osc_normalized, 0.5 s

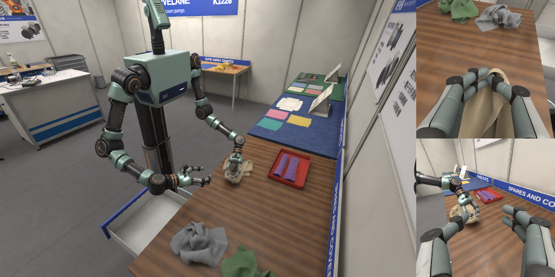R 451 -192 1076, 46 87 -21, 89 -47 0, 59, tips 0 -39 146, 12 37 147, -12 38 146. L 496 35 890, 20 -78 -60, -97 -25 0, 0, tips 0 7 145, 12 -3 146, -12 -2 145. Base. Camera 835 -740 1716, -46 70 -55, 84 54 -2

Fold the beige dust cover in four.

[0.000, -0.002, -0.001, 0.000, 0.000, 0.000, 0.06, 0.000, 0.000, 0.000, 0.000, 0.000, 0.000, 0.000, 0.000, 0.000, 0.000, -0.241, -0.223, 0.034, 0.004, 0.011, 1.00, 0.000, 0.000, 0.000, 0.000, 0.000, 0.000, 0.000, 0.000, 0.000, 0.000, 0.000, 0.000]
